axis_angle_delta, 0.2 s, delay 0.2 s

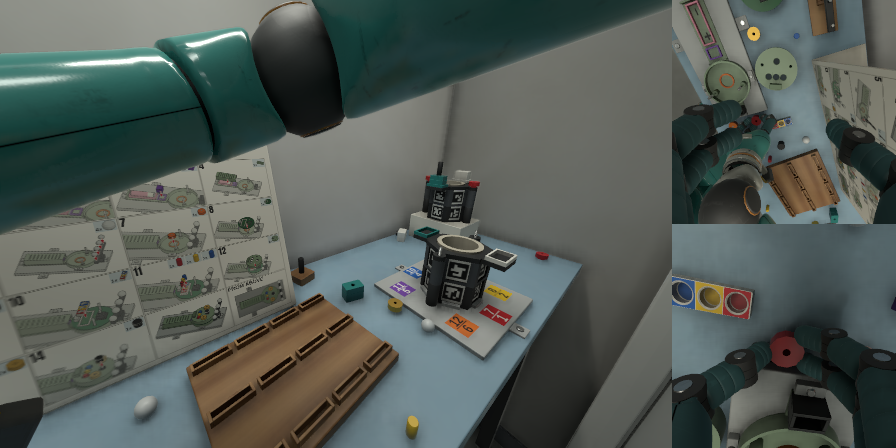R 356 76 20, -1 1 -100, -100 -8 1, 16, tips 0 -17 145, 12 15 147, -12 17 146. L 478 165 293, 0 0 -100, 87 -50 0, 62, tips 0 40 145, 12 -39 146, -12 -39 146. Base. Head -46 20. Camera 173 -67 289, 65 -67 -34, -72 -70 0

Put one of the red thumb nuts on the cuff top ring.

right position: -0.1 -0.5 3.9; gripper: 0.1; thumb: 0.0 1.2 -0.4; index: 0.0 -1.0 -0.4; middle: 0.0 -0.9 -0.3
left gripper: 6.3; thumb: 0.0 0.1 0.0; index: 0.0 0.0 0.0; middle: 0.0 0.0 0.0
